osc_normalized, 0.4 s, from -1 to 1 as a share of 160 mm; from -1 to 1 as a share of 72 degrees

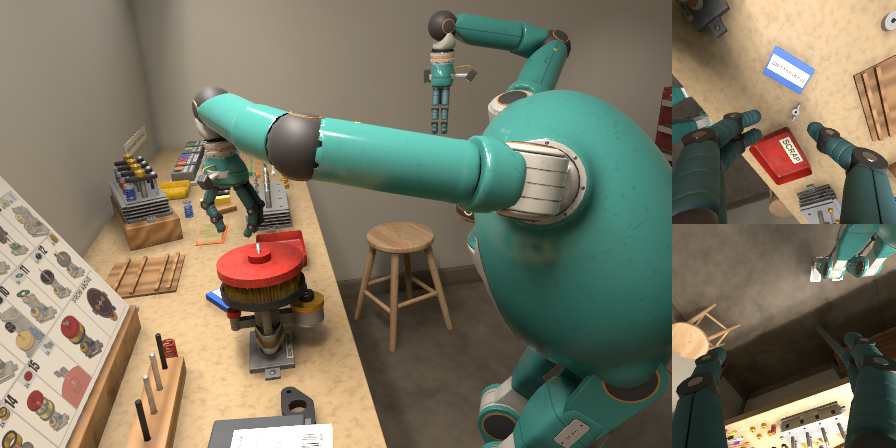R 248 -401 1081, 0 0 -100, 0 100 0, 126, tips 0 -75 146, 12 74 147, -12 74 147. L 598 132 990, -3 -3 -100, 99 -13 -2, 51, tips 0 35 145, 12 -33 146, -12 -33 146. Base. Camera 125 1020 1374, 27 -89 -37, -96 -26 -6

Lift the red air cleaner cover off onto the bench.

[0.000, 0.000, 0.000, 0.000, 0.000, 0.000, -1.00, 0.000, 0.000, 0.000, 0.000, 0.000, 0.000, 0.000, 0.000, 0.000, -0.325, 0.470, 0.304, 0.014, -0.007, 0.165, 0.20, 0.000, 0.000, 0.000, 0.000, 0.000, 0.000, 0.000, 0.000, 0.000, 0.000, 0.000, 0.000]
